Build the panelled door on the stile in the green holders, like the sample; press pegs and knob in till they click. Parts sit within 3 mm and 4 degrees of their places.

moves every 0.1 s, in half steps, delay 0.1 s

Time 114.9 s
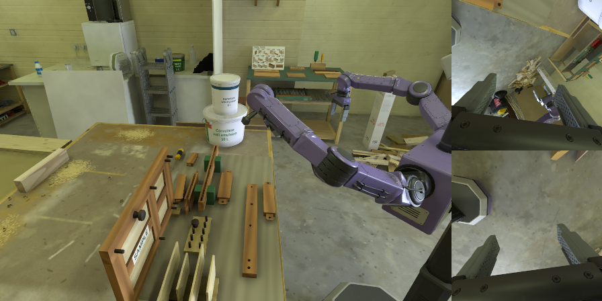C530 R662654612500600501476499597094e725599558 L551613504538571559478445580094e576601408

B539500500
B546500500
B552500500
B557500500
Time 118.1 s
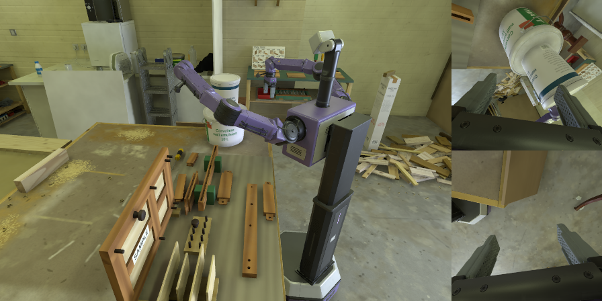C530 R576655712500600500469500595094e642599661 L471614597535571561473445579094e502601501

B500500511
B500500512
B500500513
B500500514
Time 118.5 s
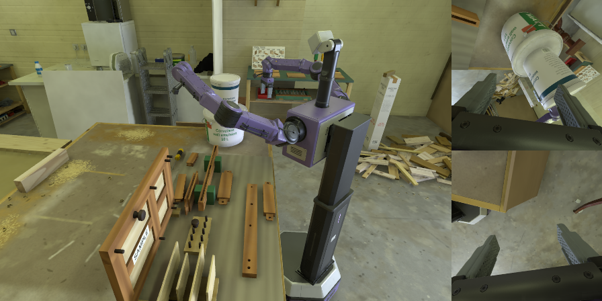C530 R570655710500600500467500594094e639599661 L469614592533571562471445578094e503601498

B500500515
B500500516
B500500517
B500500517
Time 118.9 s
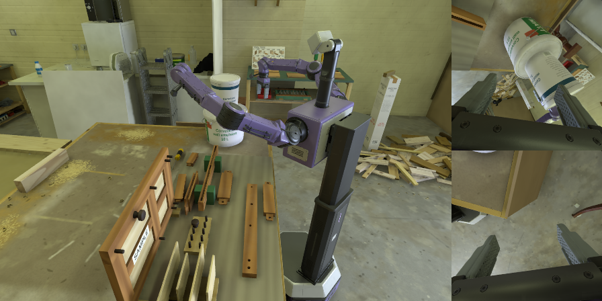C530 R563654707500600500462500593094e633599662 L467614585530571563467445577094e506601492

B500500518
B500500518
B500500518
B500500517
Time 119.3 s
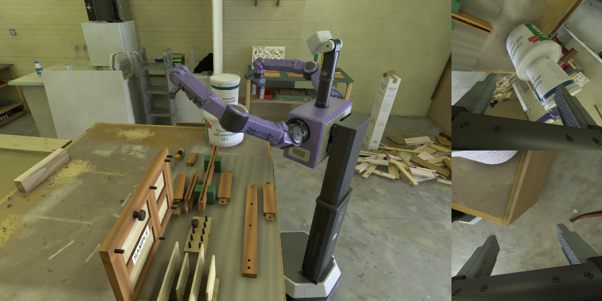C530 R554655704500600500457500590094e627599662 L466614577527571565463445575094e509601486

B500500517
B500500517
B500500516
B500500515
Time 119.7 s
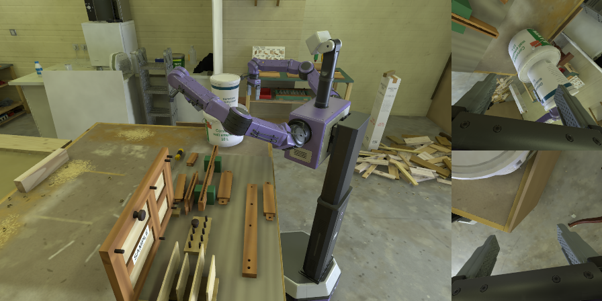C530 R546655700500600500453500588094e621599662 L464614569523571566459445573094e512601480

B500500514
B500500513
B500500512
B500500511
